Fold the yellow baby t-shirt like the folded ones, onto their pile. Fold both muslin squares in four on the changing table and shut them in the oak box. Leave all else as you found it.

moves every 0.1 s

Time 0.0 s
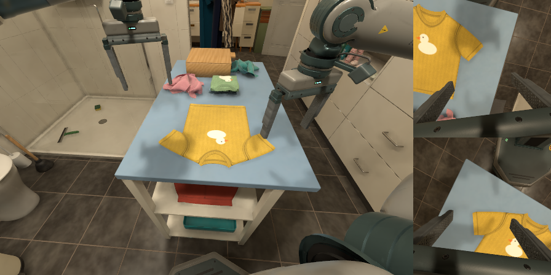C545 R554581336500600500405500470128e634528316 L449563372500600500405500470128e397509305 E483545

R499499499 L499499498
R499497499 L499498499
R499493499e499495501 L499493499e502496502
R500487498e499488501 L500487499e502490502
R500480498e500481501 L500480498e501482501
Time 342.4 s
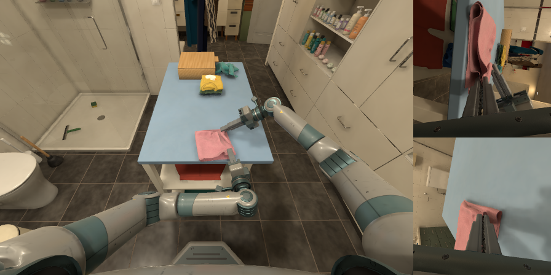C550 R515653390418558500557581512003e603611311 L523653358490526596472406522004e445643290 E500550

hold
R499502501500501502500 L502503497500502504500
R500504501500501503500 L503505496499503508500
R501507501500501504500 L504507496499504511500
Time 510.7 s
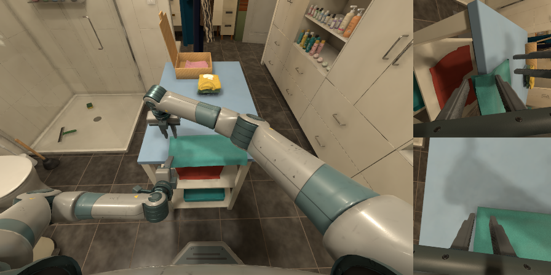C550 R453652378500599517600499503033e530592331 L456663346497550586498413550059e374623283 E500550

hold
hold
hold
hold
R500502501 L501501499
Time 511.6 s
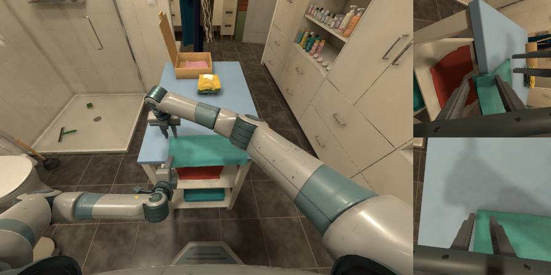C550 R452654379500599517600500503033e529592331 L456664346497550587498413550059e374623283 E500550

R500507501 L501503499
R500507500 L501502499
R501506499 L501502499e500497503
R501504499
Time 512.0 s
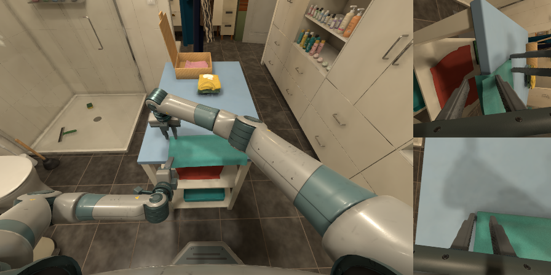C550 R452657380500599517600500503033e528593330 L456665346497550587498413550059e374624283 E500550

hold
L501501499
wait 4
R502499499
hold
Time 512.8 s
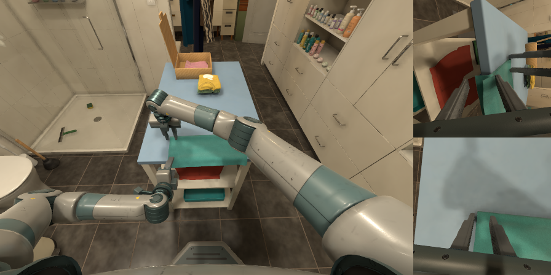C550 R452658380500599517600500503033e528593330 L456666346497549587498413549059e374623283 E500550

hold
hold
hold
R501500500499500498500
R501502500498501496500
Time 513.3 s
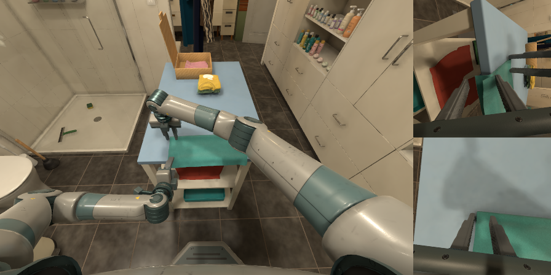C550 R452658380500599517600500503033e528593330 L456666346497549587498413549059e374623283 E500550

R500503500498501494500
R501503500498501494500
hold
hold
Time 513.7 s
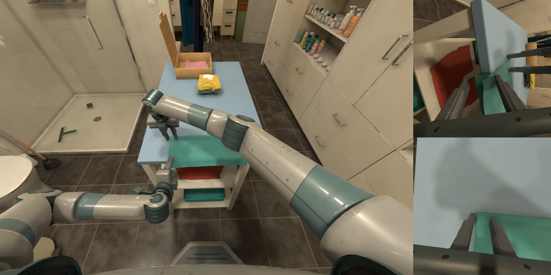C550 R452659380506599514600493502033e522591329 L456666346497549587498413549059e374623284 E500550

R502500499
hold
hold
R501500499500500500495
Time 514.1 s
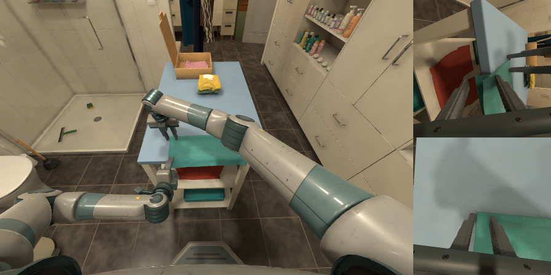C550 R452659381506599514600493502033e522591329 L456666347497549587498413549059e374623284 E500550

hold
R501500499500500500495
hold
R501500499500500500495
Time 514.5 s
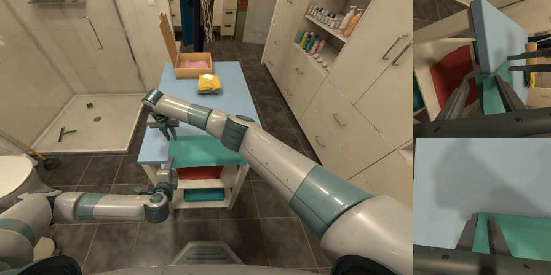C550 R452659381506599514600493502023e522591329 L456666347497549587498413549059e374623284 E500550

hold
R501500499500500500495
hold
R501500499500500500495
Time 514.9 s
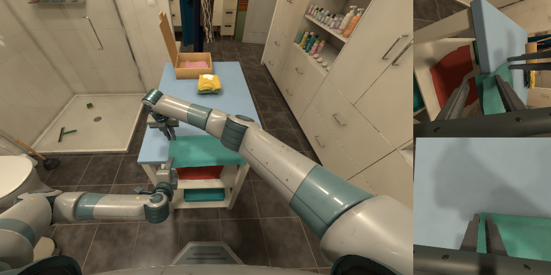C550 R452659381507599514600493502015e522591329 L456666347497549587498413549059e374623284 E500550

hold
R502501500500500500497
hold
hold
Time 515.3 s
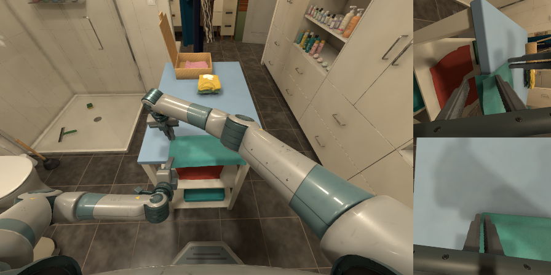C550 R452658381507599514600493502008e522590329 L456666347497549587498413549059e374623284 E500550

hold
R501502499500500500497
R501502499500500500504
R501504499500500500504
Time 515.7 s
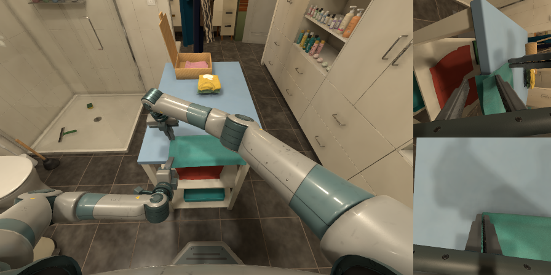C550 R452659381507599513600493502004e521590329 L456666347497549587498413549059e374623284 E500550

hold
hold
R501502500501500501504
hold
hold
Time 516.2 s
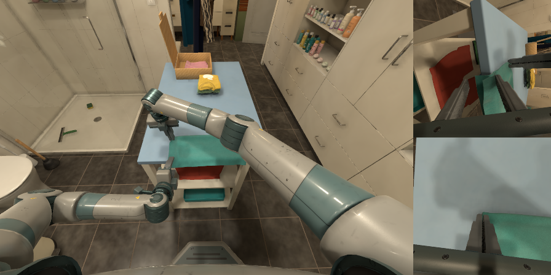C550 R452659380507599514600493502003e522590329 L456666347497549587498413549059e374623284 E500550

R501502500500500500500
hold
hold
hold
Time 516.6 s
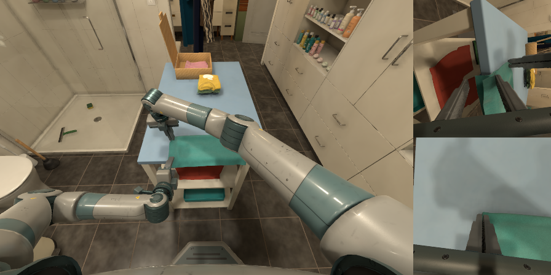C550 R452659381507599514600493502003e521590329 L456666347497549587498413549059e374623284 E500550

hold
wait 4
R501499500 L501497498503500500503
R501496501 L501494497507500500500
R501495504500500502500 L501493497511500501500
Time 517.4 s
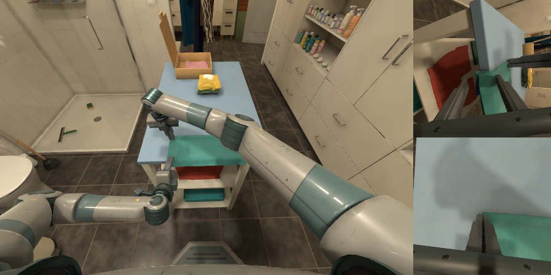C550 R452658381507599514600493502003e522590329 L456665346497547588498412547062e374624283 E500550

R501495506500499504500 L501494497512500501500
R501496507500499506500 L501496497512500501500
R501497507500499506500 L501498497511500500500
L501499497508500500500
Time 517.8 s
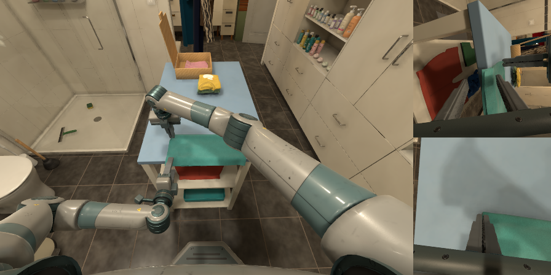C550 R452657383502599514600498503003e524590330 L456664345497535594499406535062e375627279 E500550

R501499502
hold
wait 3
L502499499
R501500498
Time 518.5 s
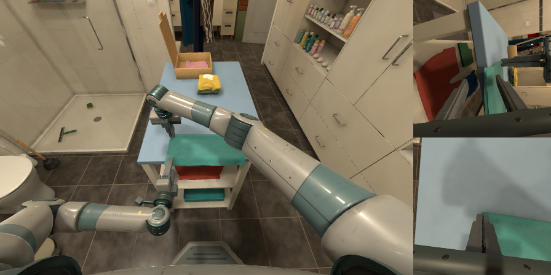C550 R452657384500599513600499503003e525590330 L456664345497531595499405531062e375627278 E500550

hold
hold
hold
L498497502500500500497
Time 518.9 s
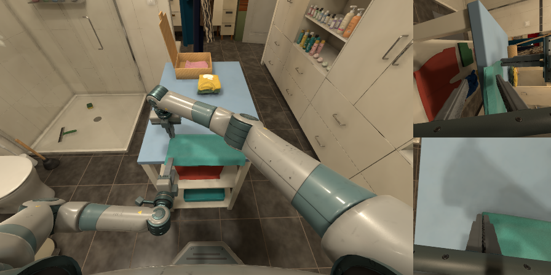C550 R452657384500599513600499503003e525590330 L456664345497531595499405531062e376628278 E500550

L494494505
L491492507500500500497
L490491507500500500495
L493492505500500500495
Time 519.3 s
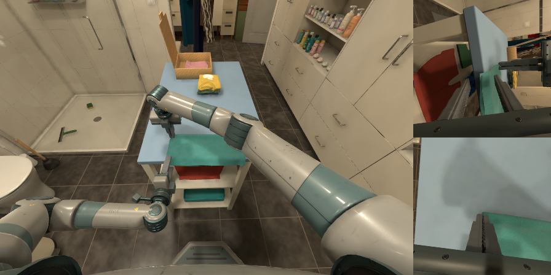C550 R452657383500599513600499503003e525590330 L453662348497531595499405531051e373625279 E500550

L496491503501500500495
L499491500501500500495
L500491499500500500495
L500493499500500501495
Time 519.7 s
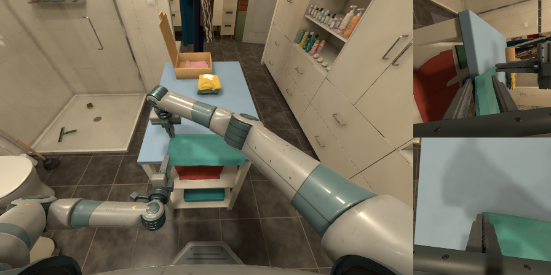C550 R452657383500599513600499503003e525590330 L452659348497531595498405531041e372624279 E500550

L500495498500500500495e498496504
L500497498500500500495
L501497497500500500495
L501499497500500500495
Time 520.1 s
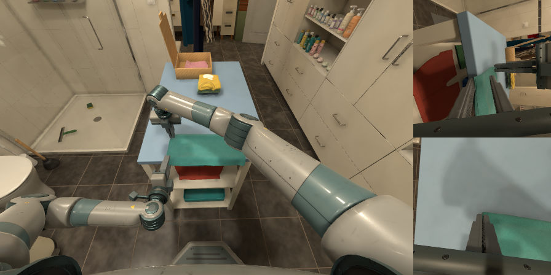C550 R452657383500599513600499503003e525590330 L452658348497531595499405531034e371623280 E500550

L501502496500500500495
L501505496500500500495
L501506497500500501495
L501504498501500500495
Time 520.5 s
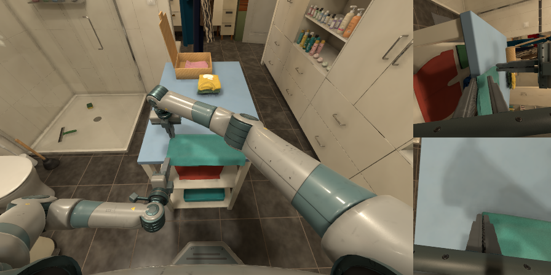C550 R452657384500599513600499503003e525590330 L452660347497531595499405531021e371624279 E500550

L501502498501500500495
L501500498500500500495
L501499499500500500495
L501499499500500500495
